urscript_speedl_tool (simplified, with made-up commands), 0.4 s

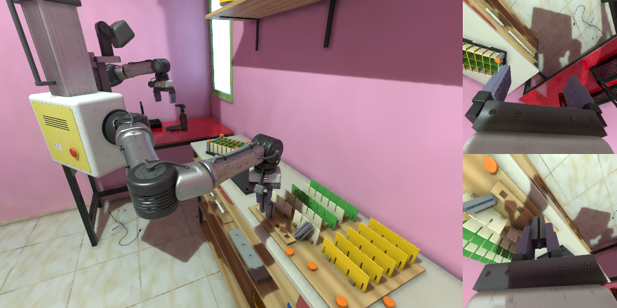R 101 421 586, 0 100 0, -99 0 11, 21. L -364 221 1209, 0 100 0, -88 0 48, 94. Base. Camera 557, 0 41 91, 100 1 0

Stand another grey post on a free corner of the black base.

right: speedl(in_tool([-0.142, 0.019, -0.100, 0.00, 0.00, -0.18]), a=5)
right: rq_move(254)
left: speedl(in_tool([0.000, 0.000, 0.000, 0.00, 0.00, 0.00]), a=5)
left: rq_move(0)
set_base([0.000, 0.000, 0.000])
